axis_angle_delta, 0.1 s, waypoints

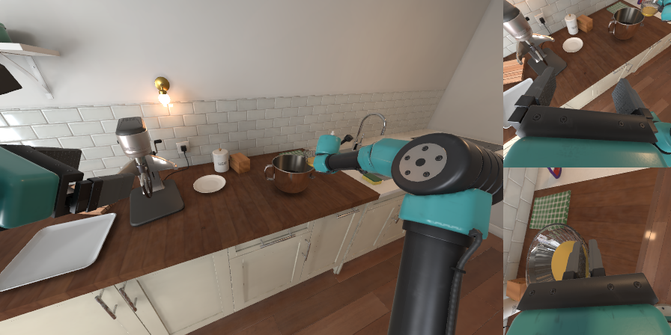R 709 -551 256, 55 -58 -60, -83 -47 -30, 10. L 323 170 487, 84 -36 -40, -48 -84 -25, 94. Camera 59 -19 618, 86 -18 -48, -21 -98 0

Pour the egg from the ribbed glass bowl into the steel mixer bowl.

right position: 0.6 0.6 1.1; rotation: -0.70 0.71 0.00 5.4; gripper: 0.0
left position: 0.0 0.0 0.0
